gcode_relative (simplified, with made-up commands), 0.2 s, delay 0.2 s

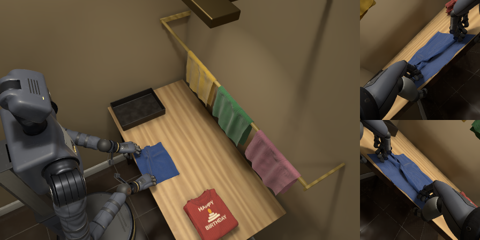R 387 -108 811, 23 6 -97, 95 21 24, 26, tips 15 26 124, 21 67 125, 4 68 125, -12 68 122, -28 70 109. L 394 84 810, 24 -6 -97, -94 25 -25, 31, tips 15 -24 124, 21 -70 126, 4 -70 125, -12 -70 122, -28 -73 109. Base. Camera 190 -693 2248, 33 49 -81, 86 -50 4

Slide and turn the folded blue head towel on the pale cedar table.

T1 G91 G1 X-0.4 Y0.3 Z-1.2 A1.1 B-3.7 C0.1 S23.4
T1 M100 (thumb) 0.9 3.6 -0.9
T1 M100 (index) 0.0 -1.2 -1.4
T1 M100 (ring) 0.0 -6.1 0.0
T1 M100 (little) 0.0 -6.2 0.0
T2 G91 G1 X-1.1 Y-0.5 Z-0.3 A-1.2 B-4.1 C0.0 S29.9
T2 M100 (index) 0.0 1.9 -1.0
T2 M100 (middle) 0.0 -1.2 0.0
T2 M100 (ring) 0.0 6.0 0.0
T2 M100 (little) -0.1 5.9 0.0
